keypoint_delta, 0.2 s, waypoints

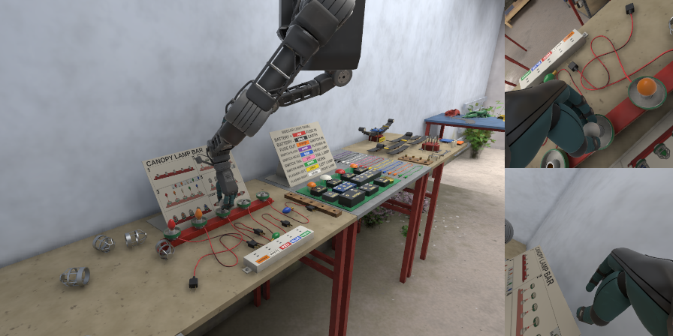R -115 260 1327, -57 81 -12, -79 -58 -19, 16, tips 15 25 125, 15 69 126, 7 44 74, -10 40 66. L -126 506 1056, -20 94 27, -56 -34 76, 18, tips 15 -28 124, 24 -62 125, 6 -61 125, -10 -44 55. Base. Camera 588, -1 32 95, 100 2 0

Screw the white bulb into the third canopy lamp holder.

R501500499499501500499501500t500500500i500500500m500500500r500500500 L506500500484498493498502494t500502500i500498500m500498500r500500500 B500500500
